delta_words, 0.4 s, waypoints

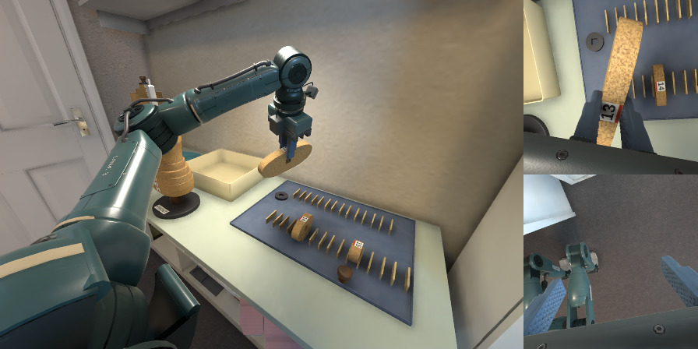R 448 207 -130, 0 100 0, 74 0 -67, 110. L 68 170 496, 6 93 37, 52 29 -80, 21. Base. Head 42 26. Camera 429, 0 44 90, 100 0 0

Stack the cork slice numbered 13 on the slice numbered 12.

R right 0 L left 89 up 95 away 41 tipaway 20 cw 15 close 5 E499500
